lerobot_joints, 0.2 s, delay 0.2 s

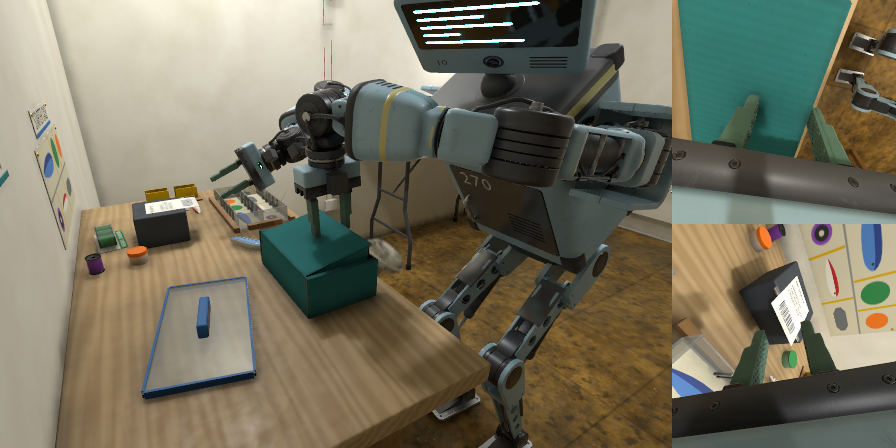R joints 145 58 -121 110 22 -50 10, 683 -336 110, 91 -8 -40, 38 -17 91, 36. L joints 135 7 -90 70 102 -96 -26, 564 2 104, -6 -1 -100, -100 0 6, 52. Torso joints 271. Base. Camera 883 580 390, -46 -80 -39, -87 50 -1
{"right_j1.pos": 144.6, "right_j2.pos": 58.4, "right_j3.pos": -120.7, "right_j4.pos": 110.4, "right_j5.pos": 21.8, "right_j6.pos": -50.4, "right_j7.pos": 10.4, "right_grip.pos": 33, "left_j1.pos": 134.9, "left_j2.pos": 7.2, "left_j3.pos": -89.9, "left_j4.pos": 70.3, "left_j5.pos": 102.0, "left_j6.pos": -95.6, "left_j7.pos": -26.1, "left_grip.pos": 48, "t1.pos": 271.5, "forward.pos": 0.0, "left.pos": 0.0, "turn_left.pos": 0.0}

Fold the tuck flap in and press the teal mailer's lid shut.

{"right_j1.pos": 144.5, "right_j2.pos": 58.4, "right_j3.pos": -122.9, "right_j4.pos": 105.7, "right_j5.pos": 18.5, "right_j6.pos": -44.7, "right_j7.pos": 4.1, "right_grip.pos": 33, "left_j1.pos": 132.8, "left_j2.pos": 6.5, "left_j3.pos": -90.7, "left_j4.pos": 68.5, "left_j5.pos": 102.9, "left_j6.pos": -95.8, "left_j7.pos": -27.2, "left_grip.pos": 45, "t1.pos": 271.5, "forward.pos": 0.0, "left.pos": 0.0, "turn_left.pos": 0.0}
